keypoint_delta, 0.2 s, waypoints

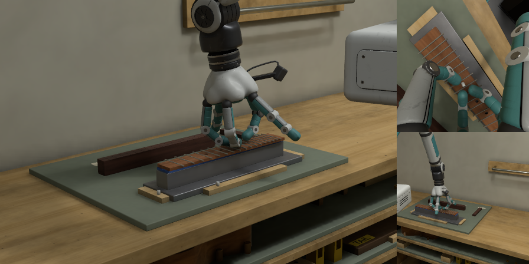R 71 347 1215, 17 99 2, -75 14 -65, 20, tips 0 -18 133, 112 -36 130, 10 15 133, -11 14 133, -108 -35 134. Base. Camera 415, -1 26 97, 100 2 0

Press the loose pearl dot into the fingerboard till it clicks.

R503492500498501503491501497t500500500i500500500m500500500r499500500l495498495 B500500500
